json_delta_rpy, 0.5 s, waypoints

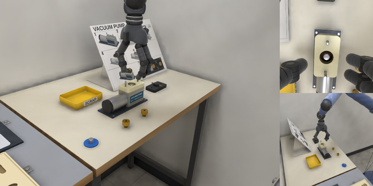R 794 -124 136, 0 0 -100, -96 -28 0, 65, tips 0 -44 176, 15 43 178, -15 43 178. Base. Camera 71 351 444, 74 -53 -42, -56 -83 5

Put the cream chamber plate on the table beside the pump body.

{"arm": {"position": {"x": 0.6, "y": 1.4, "z": -32.6}, "rotation": {"roll": 0.1, "pitch": 0.0, "yaw": 0.0}, "thumb": {"thumb_x": 0.0, "thumb_y": -0.3, "thumb_z": 0.0}, "index": {"index_x": 0.0, "index_y": 0.0, "index_z": 1.0}, "middle": {"middle_x": 0.0, "middle_y": 0.0, "middle_z": 1.0}}, "base": {"forward": 0.1, "left": 0.1, "turn_left": 0.0}}
